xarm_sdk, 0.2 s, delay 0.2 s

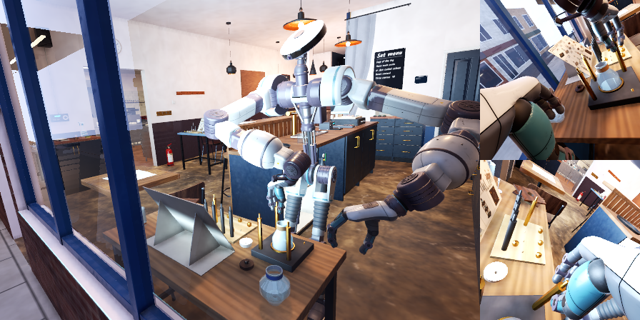R 436 87 881, -3 -3 -100, -46 -89 4, 20, tips 21 37 153, 33 77 155, 9 77 155. L 569 432 892, 13 -23 -96, -47 84 -26, 68, tips 21 -14 153, 34 -102 155, 9 -102 154. Base. Camera 1310 658 1338, -73 -65 -22, -65 76 -6
right.set_servo_cartesian([435.7, 86.8, 880.6, 177.7, 0.6, -27.3])
right.set_gripper_position(140)
right.move_thumb(21.1, 37.4, 153.0)
right.move_index(33.5, 77.5, 154.7)
right.move_middle(8.9, 77.3, 154.7)
left.set_servo_cartesian([568.6, 432.4, 891.8, -164.7, -0.2, -150.7])
left.set_gripper_position(484)
left.move_thumb(21.3, -14.0, 153.2)
left.move_index(33.6, -102.0, 154.6)
left.move_middle(8.7, -102.2, 154.5)
base.move(0.0, 0.0, 0.0)

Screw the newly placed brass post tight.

right.set_servo_cartesian([436.7, 86.0, 880.6, 177.2, -0.1, -25.2])
right.set_gripper_position(35)
right.move_thumb(21.2, 44.3, 153.0)
right.move_index(33.5, 68.1, 154.8)
right.move_middle(8.9, 68.8, 154.7)
left.set_servo_cartesian([568.8, 431.8, 891.9, -164.7, -0.2, -150.7])
left.set_gripper_position(485)
left.move_thumb(21.3, -14.1, 153.3)
left.move_index(33.6, -102.2, 154.6)
base.move(0.2, 0.1, 0.0)
